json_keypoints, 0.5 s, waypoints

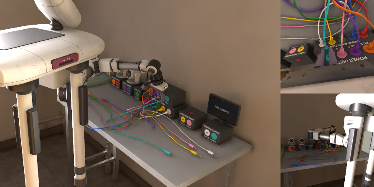R 734 -246 971, 36 -13 -92, 34 94 0, 12. Base. Camera -817 -965 1729, 80 45 -40, 51 -86 6
{"arm": {"points": [691.0, -229.9, 1081.9, 728.9, -260.4, 971.1, 739.8, -230.7, 971.1]}, "base": [0.0, 0.0, 0.000]}

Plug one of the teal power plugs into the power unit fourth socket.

{"arm": {"points": [695.0, -232.1, 1083.2, 735.0, -257.2, 972.4, 741.9, -238.4, 972.4]}, "base": [0.2, -0.1, 0.000]}
